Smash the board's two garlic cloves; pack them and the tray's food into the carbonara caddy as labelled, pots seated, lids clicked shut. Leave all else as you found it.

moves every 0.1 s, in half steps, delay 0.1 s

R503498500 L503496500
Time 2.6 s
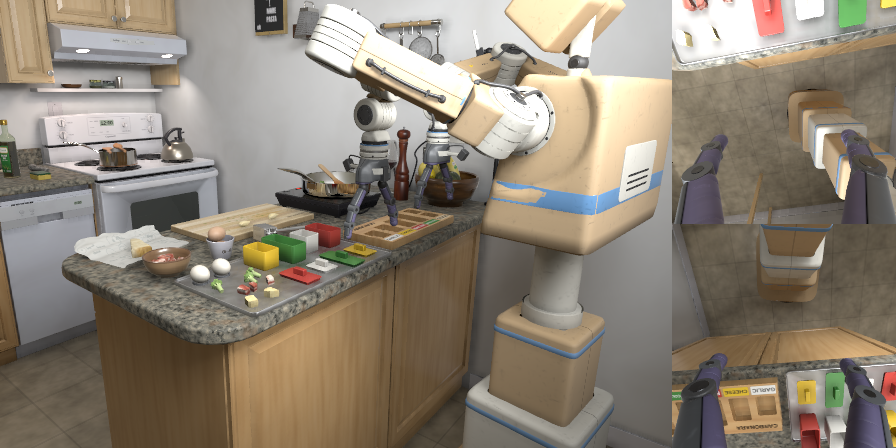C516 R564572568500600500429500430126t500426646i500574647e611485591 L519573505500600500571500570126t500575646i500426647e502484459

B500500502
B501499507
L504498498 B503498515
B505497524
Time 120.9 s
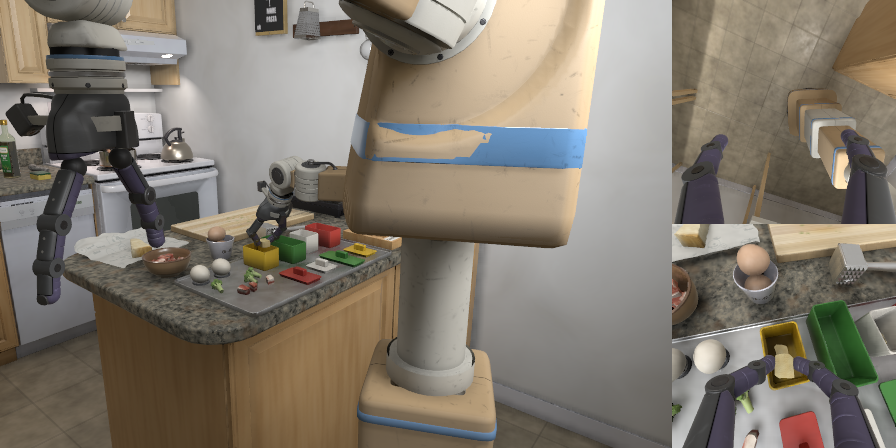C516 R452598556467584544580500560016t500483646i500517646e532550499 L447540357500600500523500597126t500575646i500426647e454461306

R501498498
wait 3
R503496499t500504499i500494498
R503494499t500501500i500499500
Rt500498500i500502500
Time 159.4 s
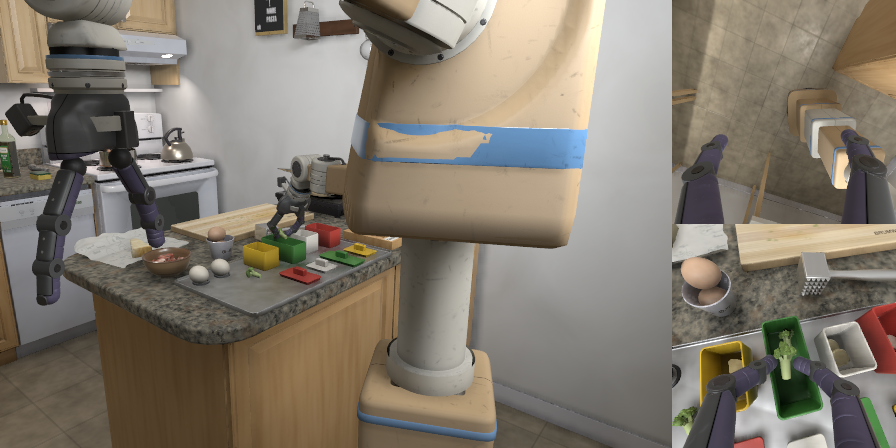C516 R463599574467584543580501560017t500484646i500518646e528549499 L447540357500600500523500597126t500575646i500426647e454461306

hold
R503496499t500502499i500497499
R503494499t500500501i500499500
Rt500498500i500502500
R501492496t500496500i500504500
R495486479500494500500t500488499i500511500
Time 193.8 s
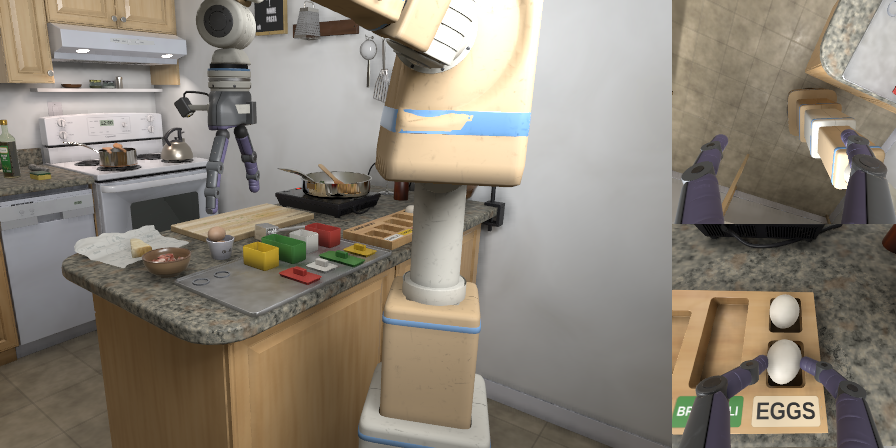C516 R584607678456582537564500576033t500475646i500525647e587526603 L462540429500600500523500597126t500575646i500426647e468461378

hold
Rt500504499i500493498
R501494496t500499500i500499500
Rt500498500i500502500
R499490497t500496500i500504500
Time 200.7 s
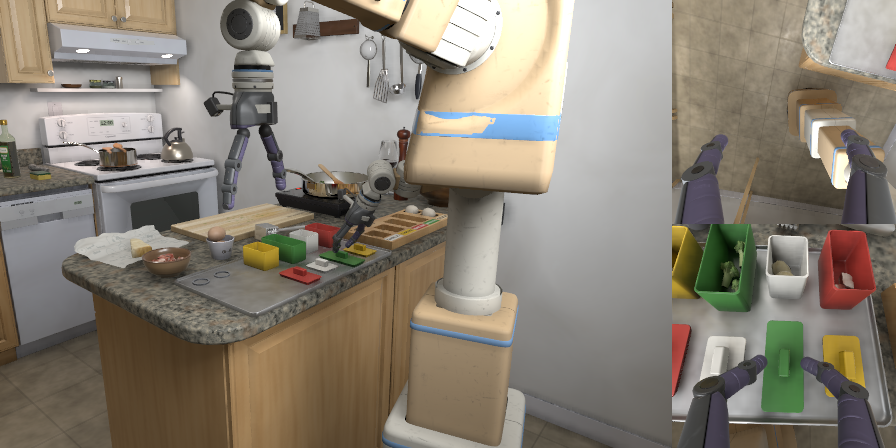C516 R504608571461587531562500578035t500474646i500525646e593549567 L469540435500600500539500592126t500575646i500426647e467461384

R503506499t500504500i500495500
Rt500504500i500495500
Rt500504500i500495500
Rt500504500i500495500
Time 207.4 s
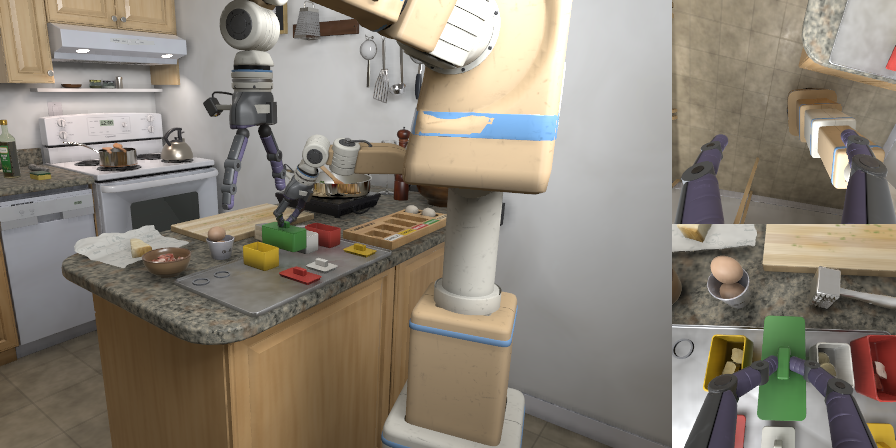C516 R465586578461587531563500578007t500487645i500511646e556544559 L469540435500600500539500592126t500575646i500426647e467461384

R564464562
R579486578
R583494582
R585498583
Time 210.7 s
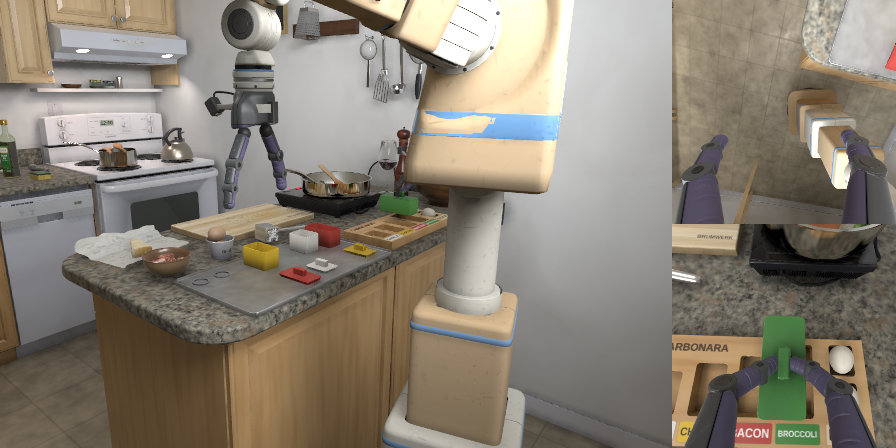C516 R554588666461587531563500578007t500487645i500511646e573538582 L469540436500600500539500592126t500575646i500426647e467461384

hold
R501494494
hold
hold
hold
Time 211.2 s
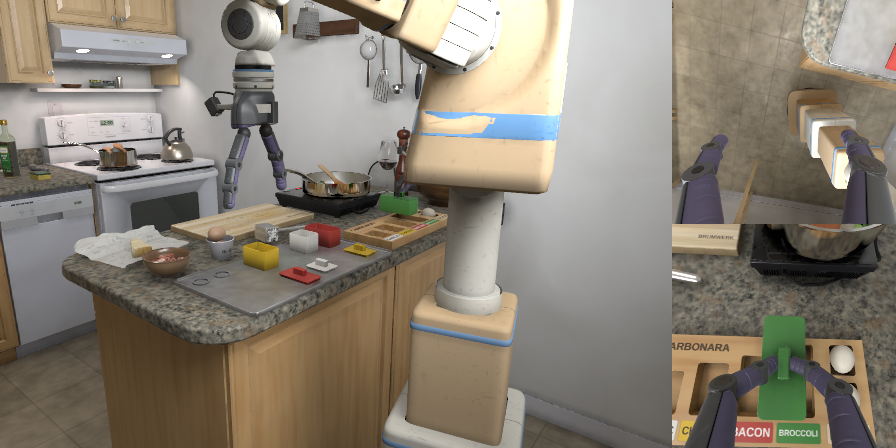C516 R554588666461587531563500578007t500487645i500511646e573539582 L469540436500600500539500592126t500575646i500426647e467461384

R528496502492500503500
R554496507483500503500
R559500511480498506500
R544508509480498506500
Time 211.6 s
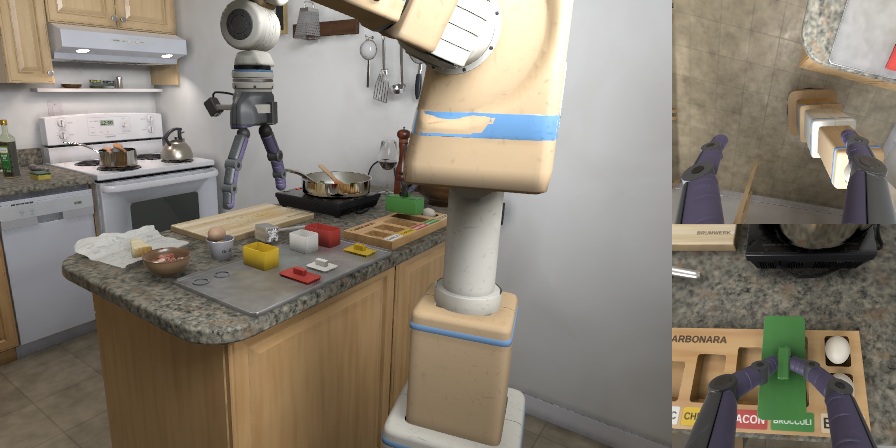C516 R562588667459589522562509578007t500487645i500511646e578534589 L469540436500600500539500592126t500575646i500426647e467461384

R525514503
R509516500
R499510506
R498502514503500499500
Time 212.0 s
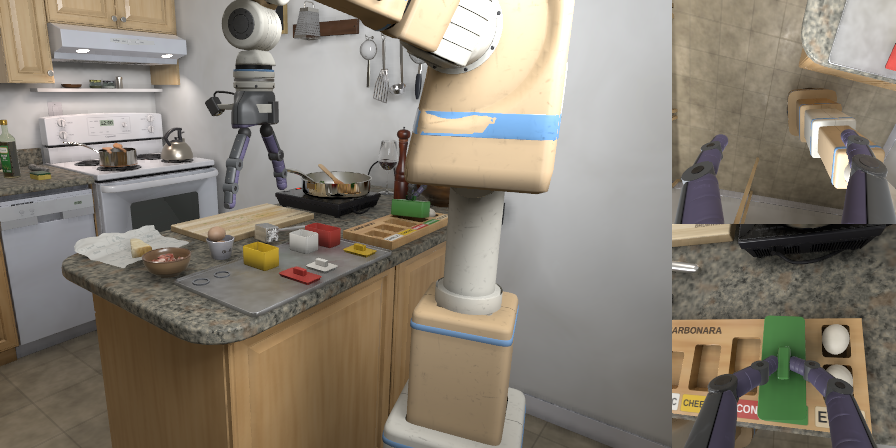C516 R565592669458589517561514578007t500487645i500511646e583530593 L469540436500600500539500592126t500575646i500426647e467461384

R498504504512502497500
R498510486522502495500
R496516474522500495500
R497516477517500497500
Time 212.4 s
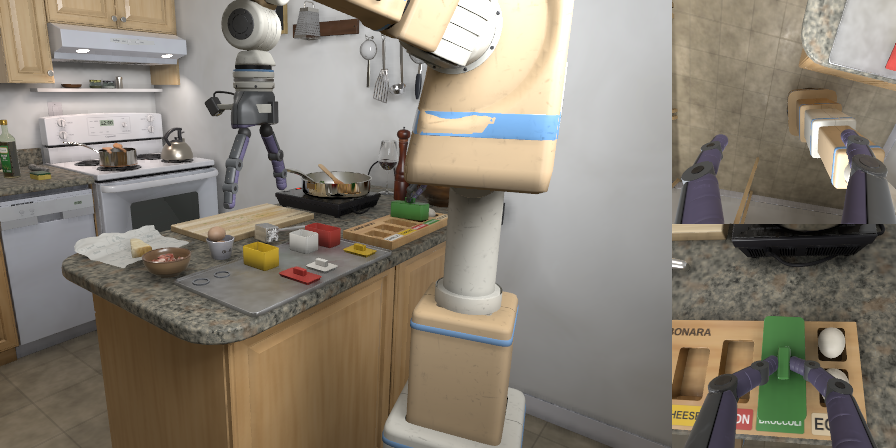C516 R564595668460588527562504578007t500487645i500511646e580536586 L469540436500600500539500592126t500575646i500426647e467461384

R500514487
R501512494503500499500
R502506496
hold
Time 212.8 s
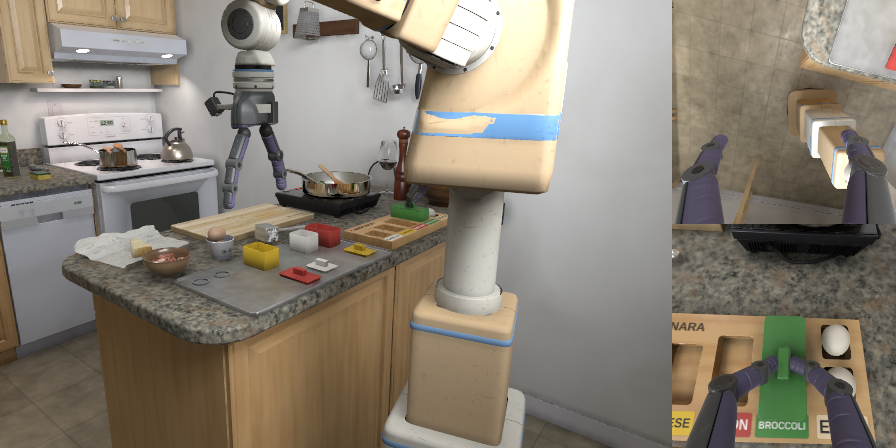C516 R564598667461587531562500578007t500488645i500511646e580539583 L469540436500600500539500592126t500575646i500426647e467461384

hold
hold
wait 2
Re514498504
hold
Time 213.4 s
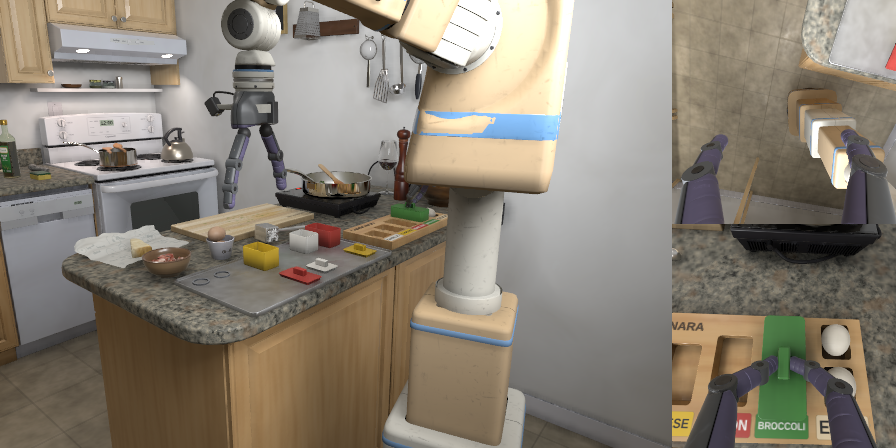C516 R564598667461587531562500578007t500488645i500511646e581539584 L469540436500600500539500592126t500575646i500426647e467461384

Rt500516493i500475487e519498507
Rt500504499i500493498
R500494496t500499500i500501500
Rt500497500i500503500
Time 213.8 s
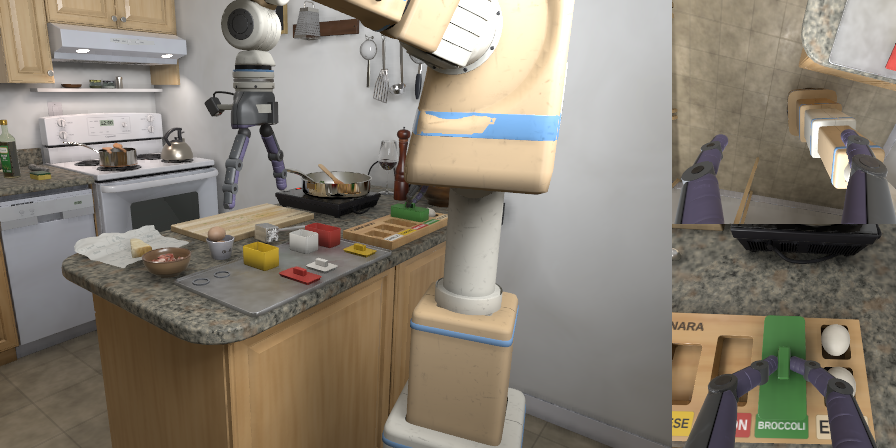C516 R564598667461587531562500578010t500486645i500513646e583539584 L469540436500600500539500592126t500575646i500426647e467461384

R502494496t500493500i500507500
R501492498t500487500i500513500
R498486495t500490501i500514500
R491470485i500508500
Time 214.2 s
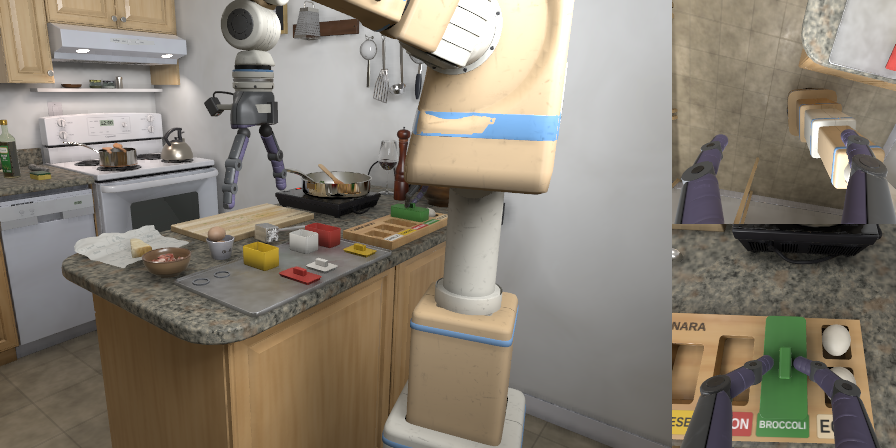C516 R564597667461587531562500578032t500475645i500524646e583539584 L469540436500600500539500592126t500575646i500426647e467461384

R482460467i500502500
R463466441
R449480419
R441492407
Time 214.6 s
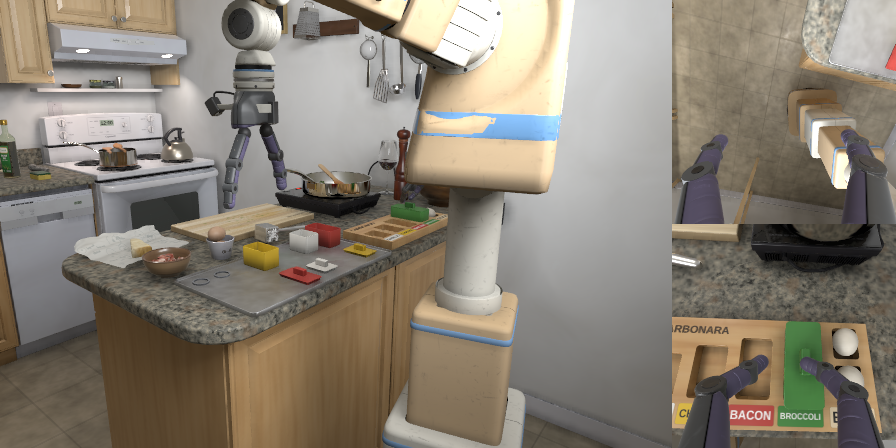C516 R557591657462587531562500578036t500474646i500526646e572543575 L469540436500600500539500592126t500575646i500426647e467461384

R439496404
R438500405
R440500406
R440500406
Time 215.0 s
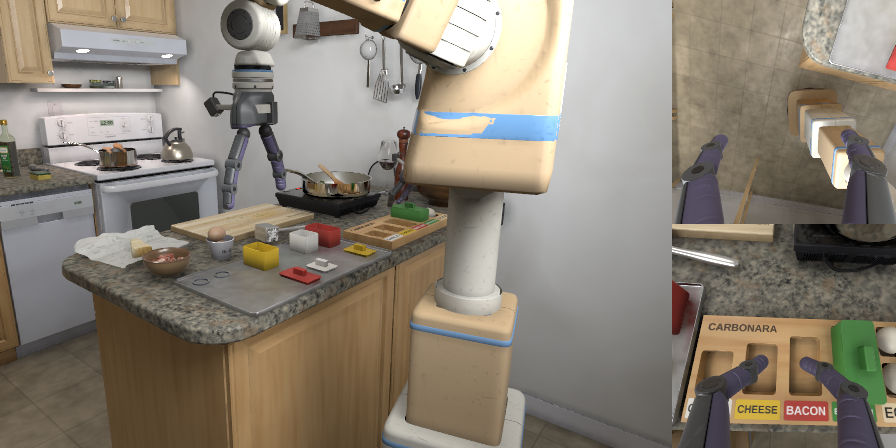C516 R544591637462587531562500578035t500474646i500526646e561547556 L469540436500600500539500592126t500575646i500426647e467461384

R441500407
R442502410
R442502410
R440500411e578522441
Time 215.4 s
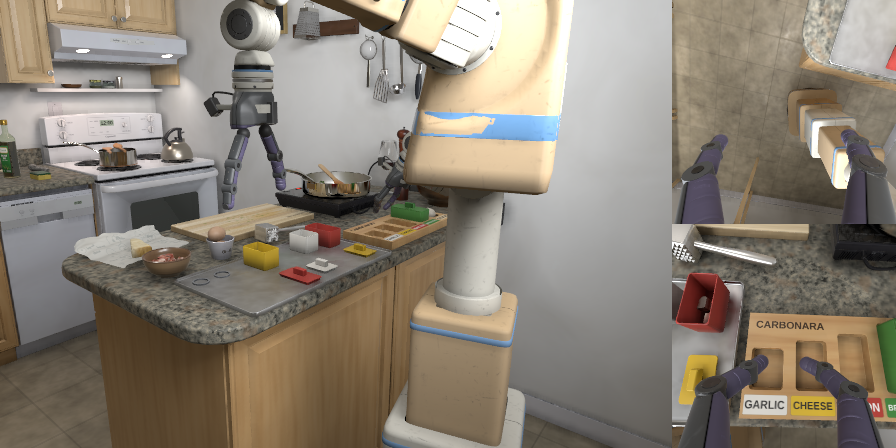C516 R531591618462587531563499578035t500474646i500526646e564551537 L469540435500600500539500592126t500575646i500426647e467461384

R441500413e602522470
R442502412
R440502411
R439502408501498503500
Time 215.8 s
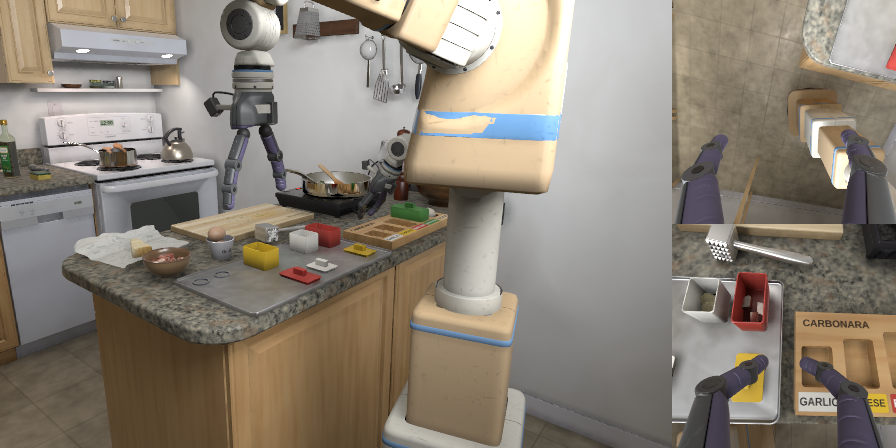C516 R519591600462587531563500578035t500474646i500526646e588555536 L469540435500600500539500592126t500575646i500426647e467461384

R440504406
R442504410499498502500
R441502409
R441502409
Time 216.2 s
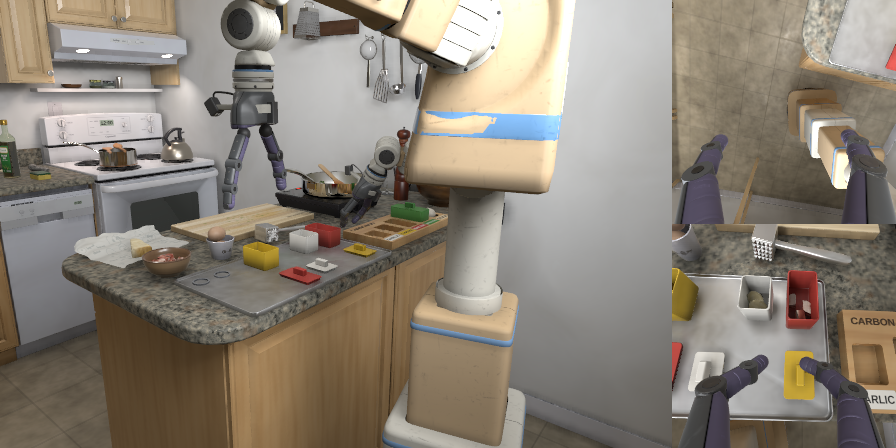C516 R506592579461587531562500578035t500474646i500526646e596550562 L469540436500600500539500592126t500575646i500426647e467461384

R443502414
R441500413
R441498413
R440498411
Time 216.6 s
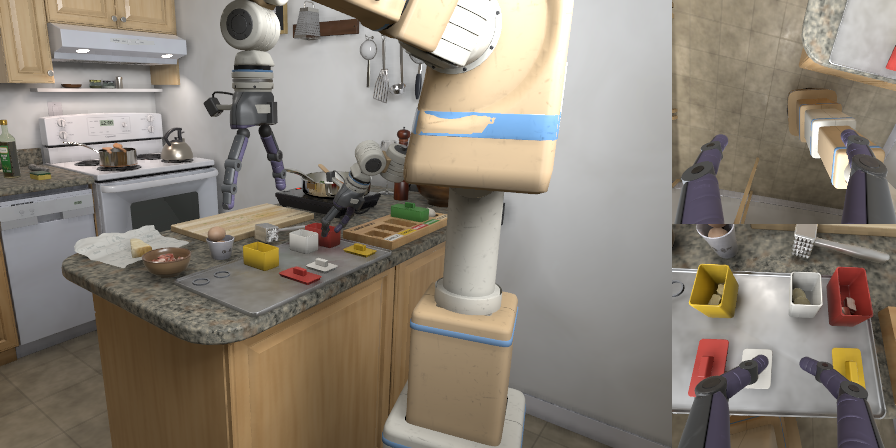C516 R493593561461586531562500578035t500474646i500526646e578546571 L469540435500600500539500592126t500575646i500426647e467461384

R443500414
R447506419
R453512426
R461514440
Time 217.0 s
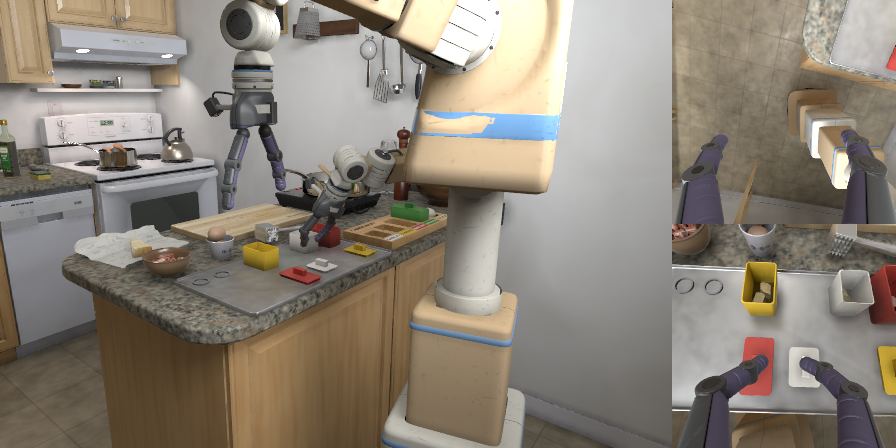C516 R482595544461587531562499578035t500474646i500526646e562545563 L469540435500600500539500592126t500575646i500426647e467461384

R471514454
R487506476
hold
hold
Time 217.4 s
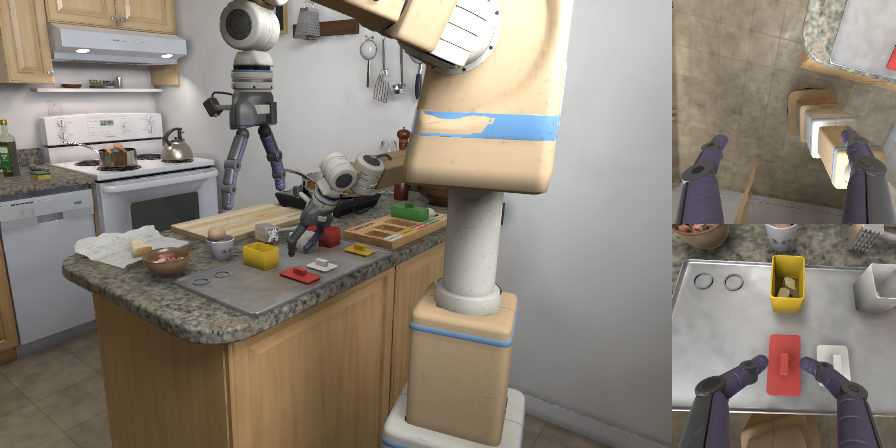C516 R478597538461587531562500578035t500474646i500526646e557545558 L469540435500600500539500592126t500575646i500426647e467461384

hold
hold
hold
hold
hold
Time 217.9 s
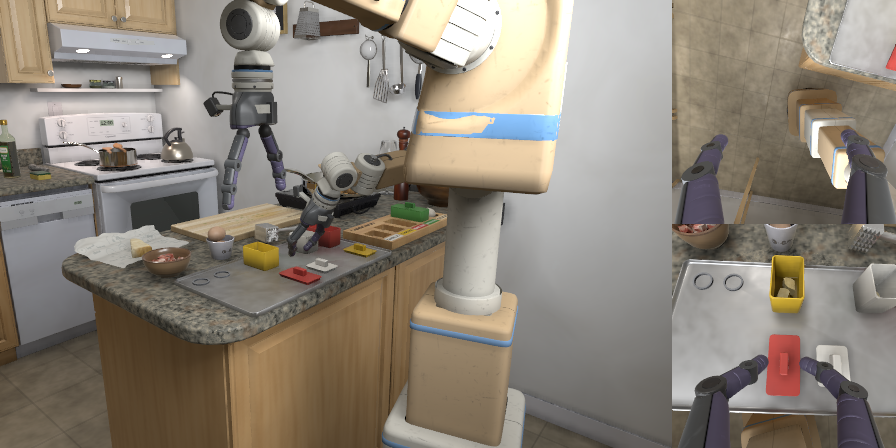C516 R478597538461587531562500579035t500474646i500526646e557545558 L469540435500600500539500592126t500575646i500426647e467461384

R505500504
hold
R505500504
hold
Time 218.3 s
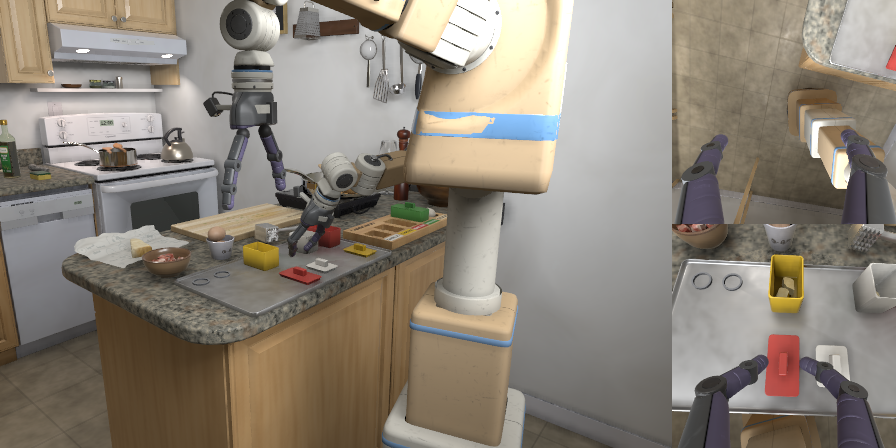C516 R478598538461587531562500579035t500474646i500526646e557545558 L469540435500600500539500592126t500575646i500426647e467461384

hold
hold
R504522500t500505500i500496500
R506546496e505512474
R506558496t500505500i500496500
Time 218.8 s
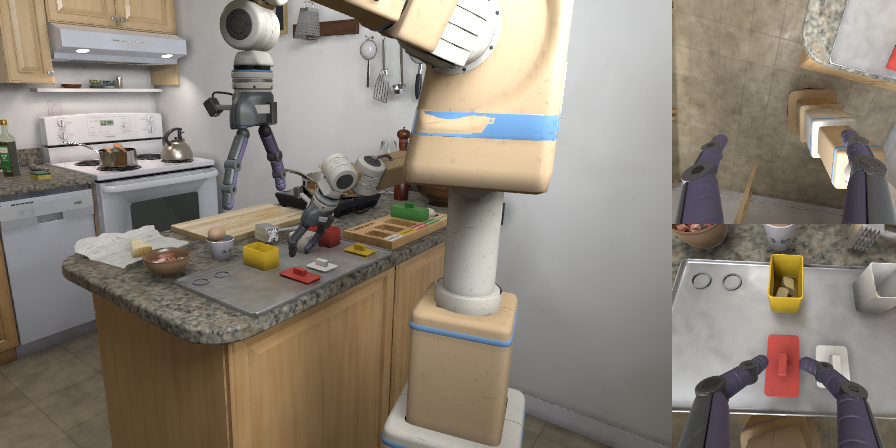C516 R478599538461587531562500579034t500475646i500525646e557545558 L469540435500600500539500592126t500575646i500426647e467461384

R505550498t500505500i500496500
R504532500t500505500i500496500
Rt500505500i500496500
Rt500505500i500496500
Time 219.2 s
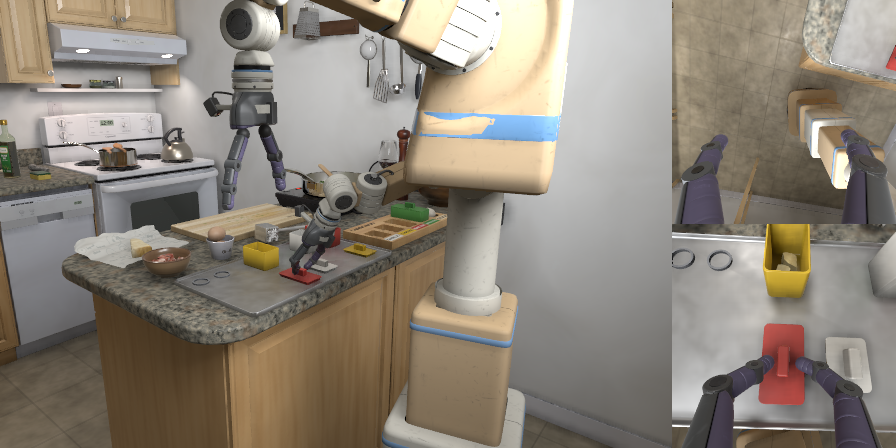C516 R478610538461587531562500578022t500482646i500520646e559547553 L469540435500600500539500592126t500575646i500426647e467461384

Rt500505500i500496500
Rt500505500i500496500
Rt500505500i500496500
Rt500501500i500499500
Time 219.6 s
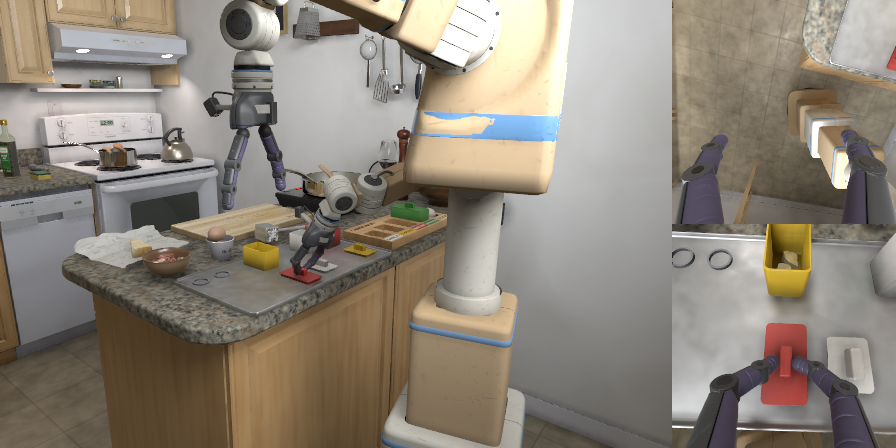C516 R478610538461587531562500579011t500488646i500516647e559547553 L469540435500600500539500592126t500575646i500426647e467461384

Rt500509496i500485494
Rt500519490i500472485
Rt500525485i500463478
Ri500465479
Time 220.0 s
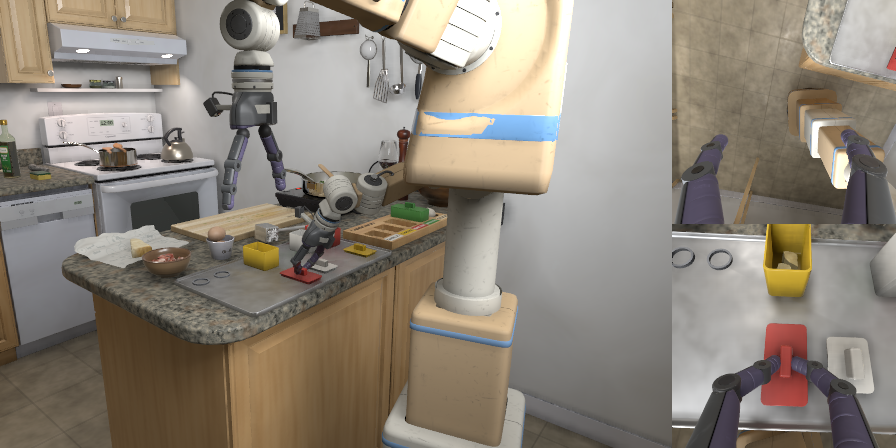C516 R478610538461587531562500579008t500490645i500514646e559547553 L469540435500600500539500592126t500575646i500426647e467461384

R502494501t500524486i500464479
R502482501
R503466503
R505444504
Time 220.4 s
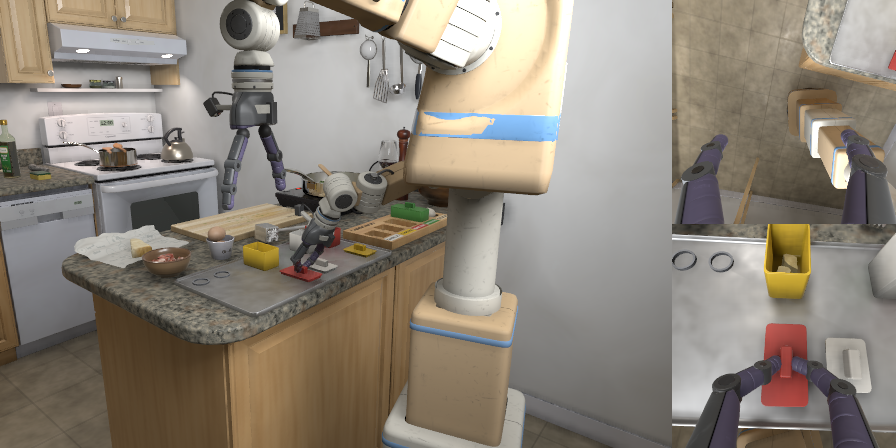C516 R478607538461587531562500579007t500490645i500514646e559547554 L469540435500600500539500592126t500575646i500426647e467461384

R504430511
R511428529
R516436551
R520460571
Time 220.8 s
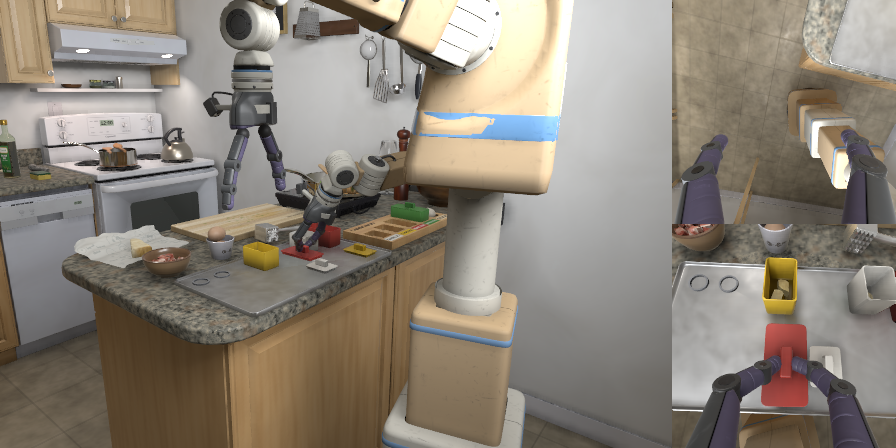C516 R480593543461587531562500579007t500490645i500514646e560545561 L469540435500600500539500592126t500575646i500426647e467461384

R524484582
R527496585
R526498587
R527498589
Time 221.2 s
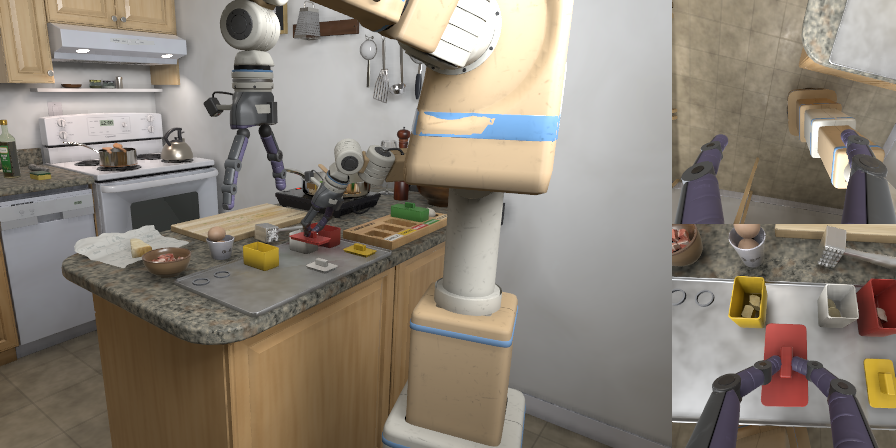C516 R485591561461587530562500579007t500490645i500514646e571548565 L469540435500600500539500592126t500575646i500426647e467461384

R526498587
R525496584
R525496584
R526496587
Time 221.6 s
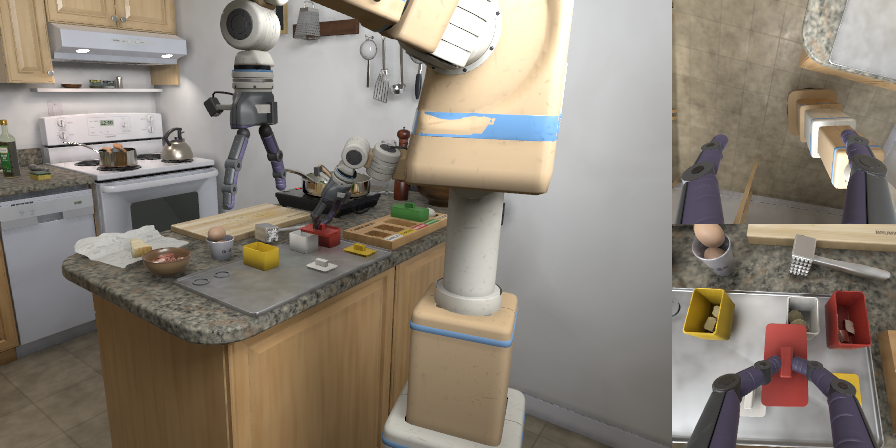C516 R489591578461587530562500579007t500490645i500514646e580551560 L469540435500600500539500592126t500575646i500426647e467461384

R526496587
R524496577e498504475
R520498562e492500488
R514496537e493500497
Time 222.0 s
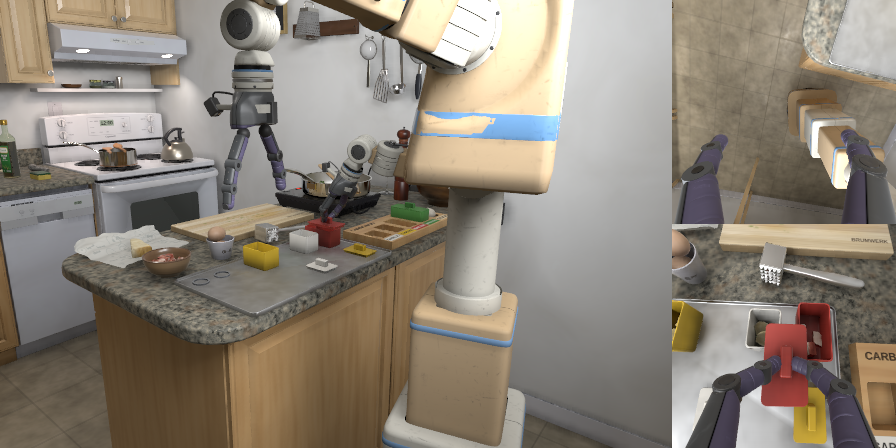C516 R494591593461587530562500579007t500490645i500514646e580553554 L469540435500600500539500592126t500575646i500426647e467461384

R507496514e496500500
Re497500505
hold
hold
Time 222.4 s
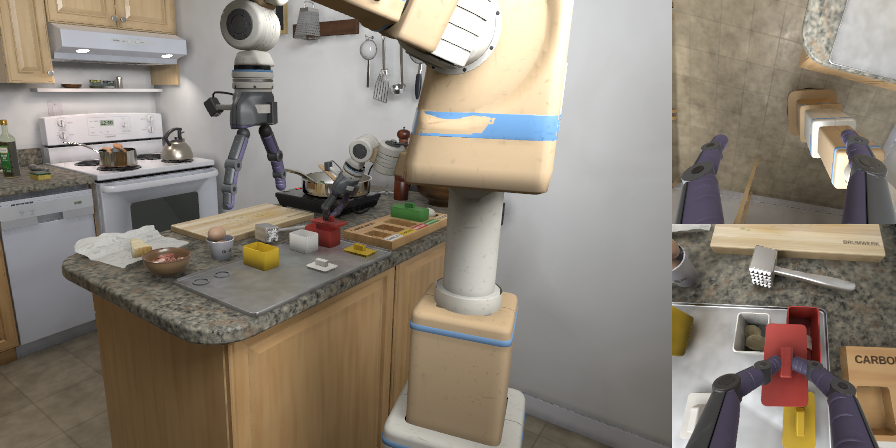C516 R495591596461587531562500579007t500490645i500514646e580553553 L469540435500600500539500592126t500575646i500426647e467461384

hold
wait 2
R500496500
hold
hold
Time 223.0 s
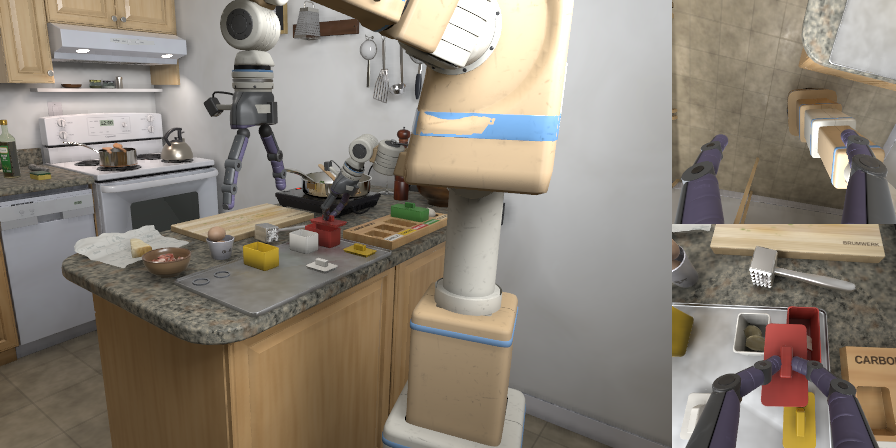C516 R494591596461587531562500579007t500490645i500514646e580553553 L469540435500600500539500592126t500575646i500426647e467461384

hold
R496498518496500500500
R490498535488500501500
R485500552483500503500
R483502556483500503500
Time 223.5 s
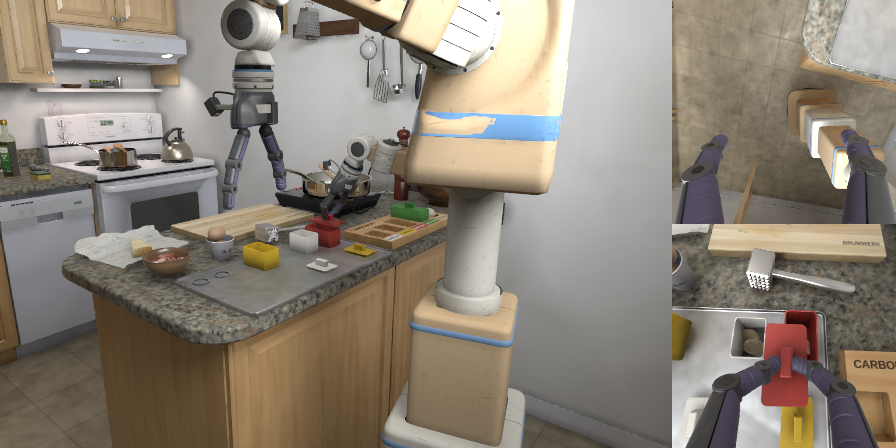C516 R493591601460588526562505578007t500490645i500514646e570552549 L469540435500600500539500592126t500575646i500426647e467461384

R489508543484502501500
R497514525486502502500
R501518512492500503500
R501518503
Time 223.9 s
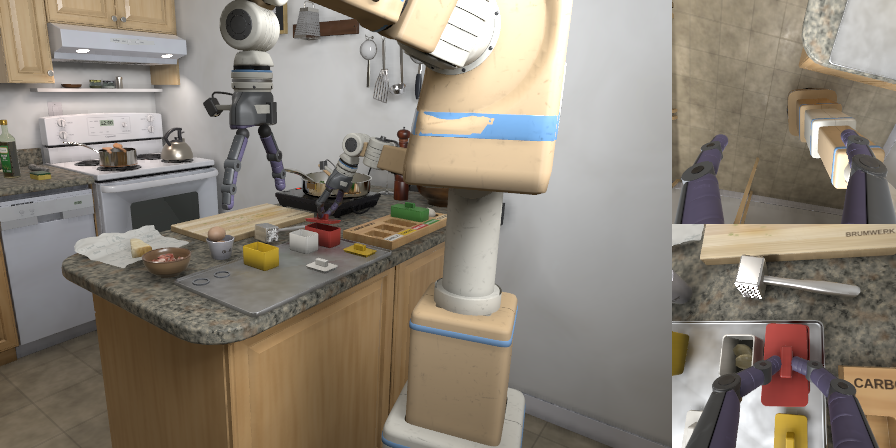C516 R490594609459590516562515577007t500490645i500514646e561549550 L469540436500600500539500592126t500575646i500426647e467461384

R503510508
R502502514503500499500
R499502511514502498500
R499508497524502496500
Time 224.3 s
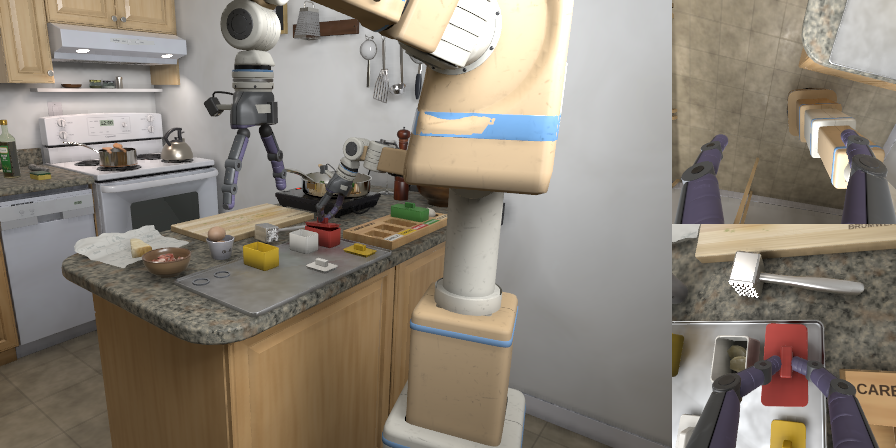C516 R490597611459589517562514577007t500490645i500514646e563549552 L469540435500600500539500592126t500575646i500426647e467461384

R501512489524502496500
R502516490519500498500
R503520495
R503526497e506498511
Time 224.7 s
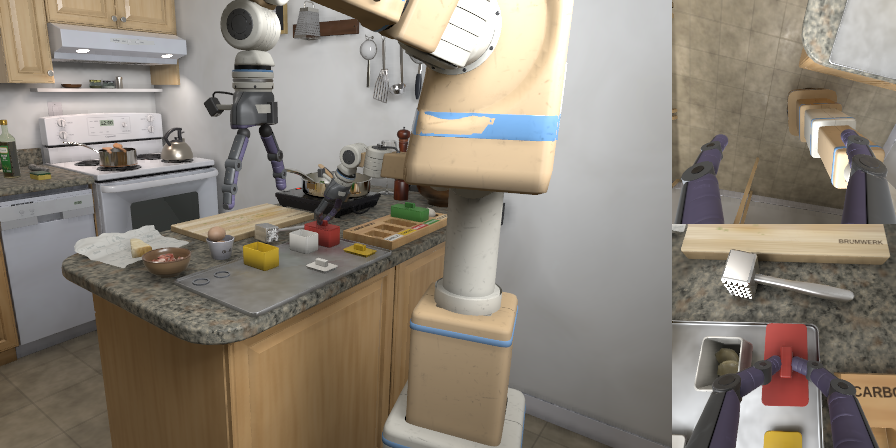C516 R489599610461587531563501578007t500490645i500514646e569551555 L469540435500600500539500592126t500575646i500426647e467461384

R503528497e500498509
Re497498503
hold
hold
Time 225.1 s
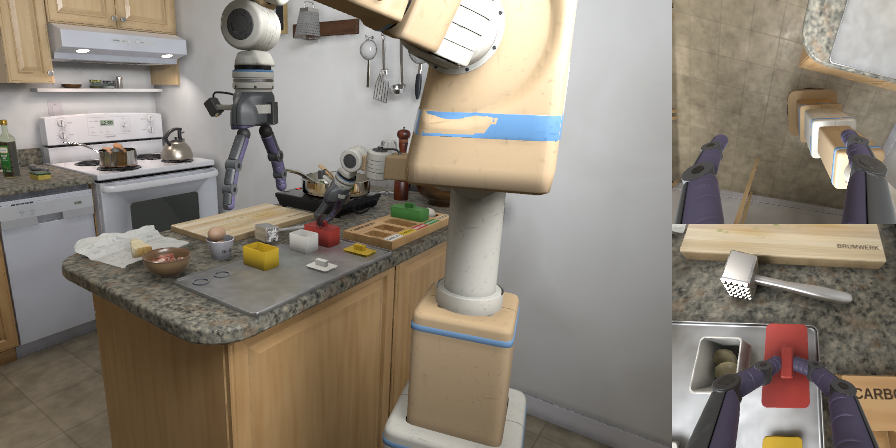C516 R489599610460586533563500578007t500491644i500515645e570550556 L469540435500600500539500592126t500575646i500426647e467461385

hold
R505508498
R505490498
R505474498
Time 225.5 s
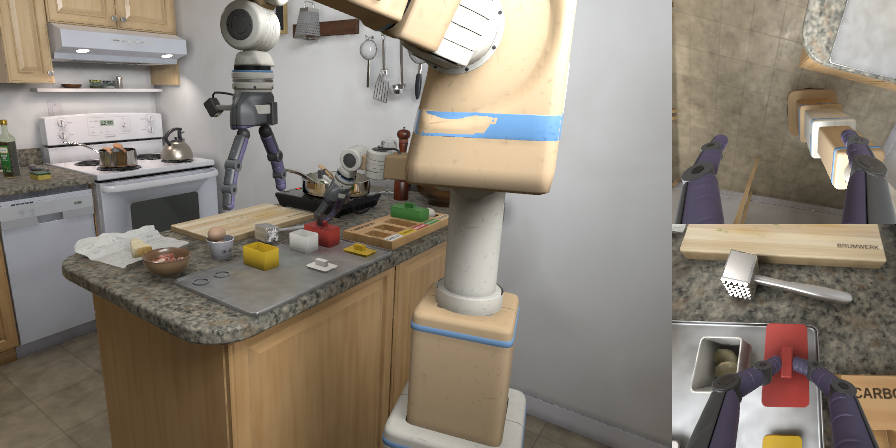C516 R489599610461586532563500578007t500491644i500514645e570550556 L469540435500600500539500592126t500575646i500426647e467461385

R506458501
R518442508500500500500
R530436516
R549454531
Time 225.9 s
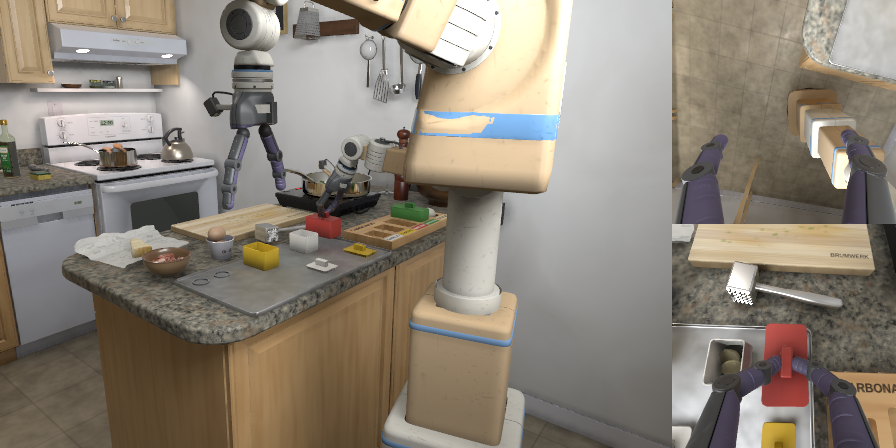C516 R492589611461587531563500578007t500491645i500514646e570551555 L469540435500600500539500592126t500575646i500426647e467461384

R563482544
R574496554
R576498555
R575498552
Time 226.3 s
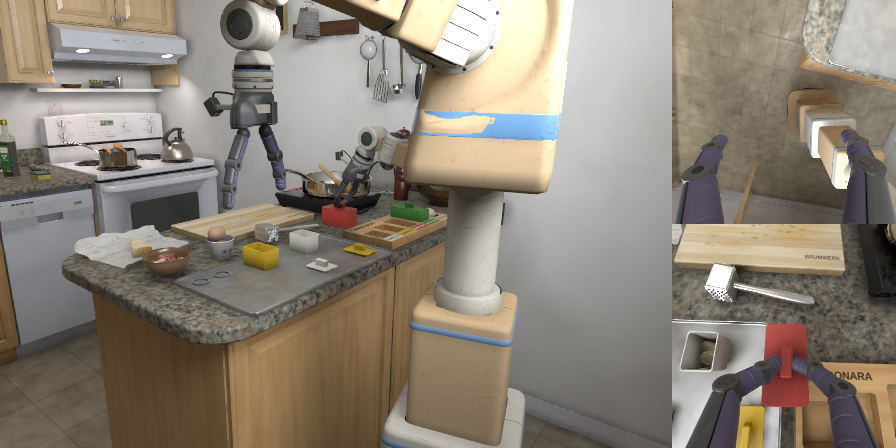C516 R506587622461587531562500578007t500491645i500514646e569551551 L469540436500600500539500592126t500575646i500426647e467461384

R576498550
R575498552
R575498552
R577498553
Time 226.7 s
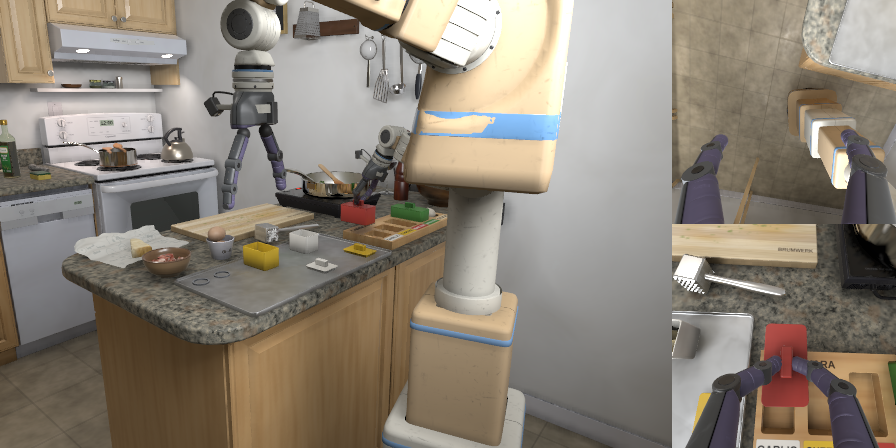C516 R521587632461587531562500578007t500491645i500514646e564549551 L469540435500600500539500592126t500575646i500426647e467461384

R576498550
R578498551
R576496550
R567496546
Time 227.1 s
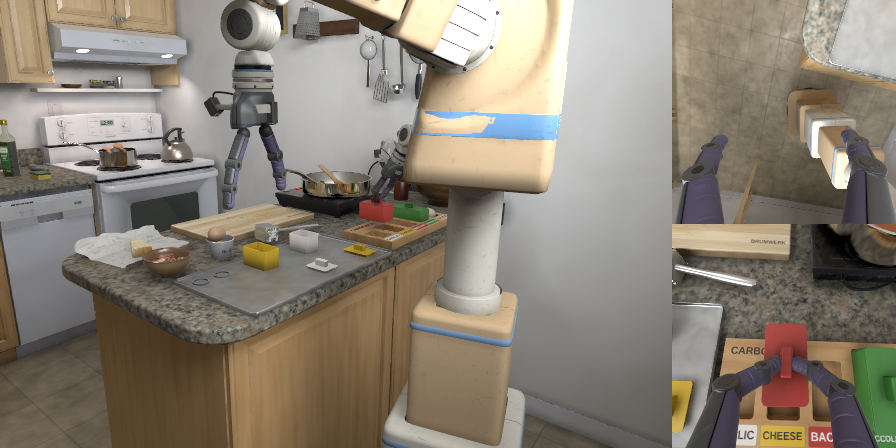C516 R535588642461587531562500578007t500491645i500514646e561547557 L469540436500600500539500592126t500575646i500426647e467461384

R554496536
R533496519
hold
hold
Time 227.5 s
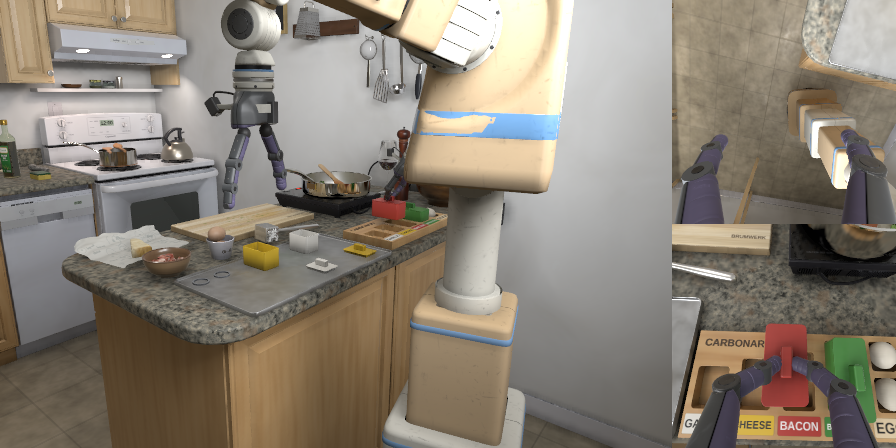C516 R544588648461587531562500578007t500491645i500514646e562545564 L469540436500600500539500592126t500575646i500426647e467461384

hold
hold
hold
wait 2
R502498496
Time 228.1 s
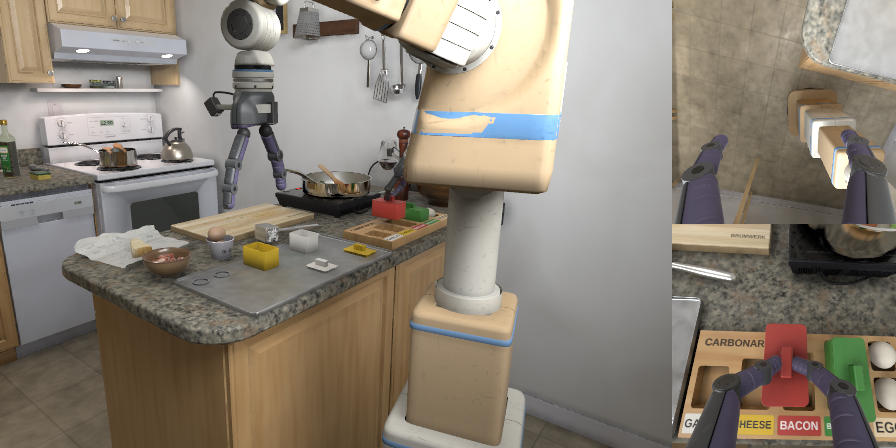C516 R544588648461587531563500578007t500491645i500514646e562545564 L469540436500600500539500592126t500575646i500426647e467461384

hold
hold
hold
R530494503493500501500
R556496508483500503500
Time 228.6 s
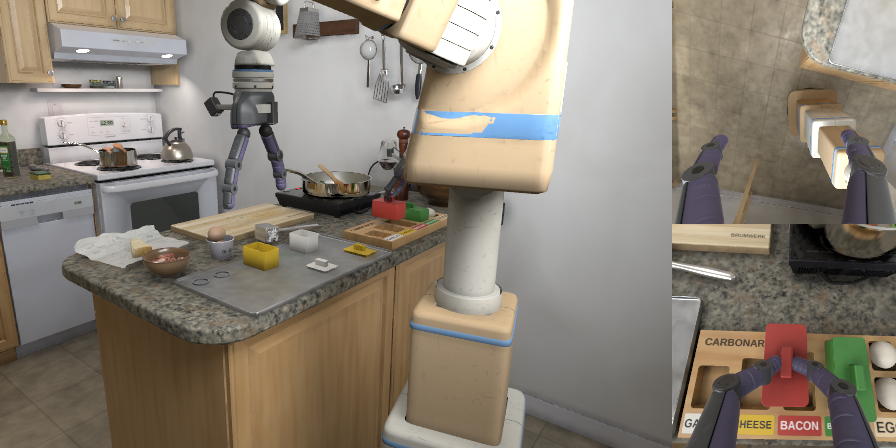C516 R544588648461587531562500578007t500491645i500514646e562544566 L469540436500600500539500592126t500575646i500426647e467461384

R561502511480500504500
R546508510480500504500
R526514505488502503500
R510518502
